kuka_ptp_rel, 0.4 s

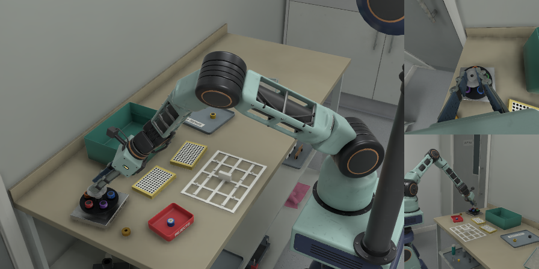R joints -40 52 -37 105 127 33 63, 686 178 108, 64 29 -71, 42 -91 1, 26. Torso joints 407. Base. Camera -130 913 1035, 43 -69 -59, -86 -51 -3

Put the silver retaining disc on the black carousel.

PTP_REL {A1 0.24, A2 1.28, A3 0.31, A4 -0.55, A5 0.97, A6 0.23, A7 -0.46}
GRIP(18.5)
